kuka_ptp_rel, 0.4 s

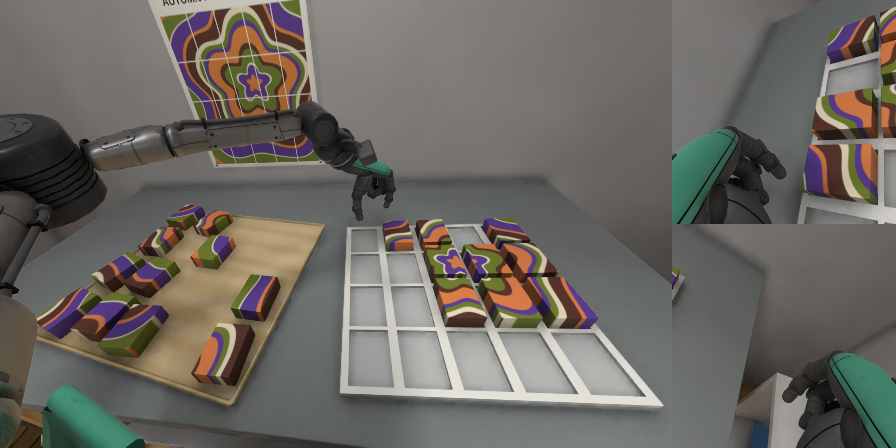R joints 152 91 -107 117 88 -87 27, 450 -380 226, 0 1 -100, 100 0 0, 40, tips 15 9 124, 15 84 125, 6 44 74, -9 40 66, -21 39 60. L joints 122 51 -109 96 96 -50 12, 604 163 88, 0 0 -100, -84 55 0, 39, tips 15 -10 124, 15 -83 126, 6 -44 74, -10 -41 63, -22 -40 58. Torso joints 184. Base. Head 24 26. Camera 173 37 384, 72 36 -59, 40 -91 -8

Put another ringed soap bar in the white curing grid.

R: PTP_REL {A1 0.01, A2 0.08, A3 0.02, A4 0.08, A5 -0.01, A6 -0.03, A7 0.00}
R: GRIP(39.6)
L: PTP_REL {A1 7.25, A2 12.19, A3 -6.36, A4 9.57, A5 -18.00, A6 -9.71, A7 31.86}
L: SET_ring({ring_x 0.0, ring_y 0.1, ring_z 2.2})
L: SET_little({little_x 0.9, little_y 0.1, little_z 0.8})
